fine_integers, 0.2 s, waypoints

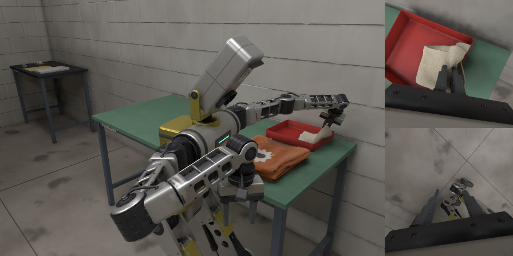R 297 -260 987, 0 0 -100, -76 -64 0, 59. L 323 783 909, -30 45 -84, 95 6 -31, 10. Base. Camera 563 -862 1506, -52 77 -36, 83 55 -2
29746,-26045,98738,28477,-13243,-25,5947,32305,78274,90881,-18328,-18038,-1420,969,0,0,0

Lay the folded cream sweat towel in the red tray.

29731,-26044,98739,28475,-13243,-22,5947,31887,78577,89490,-18315,-18259,-1539,562,-20,0,-3
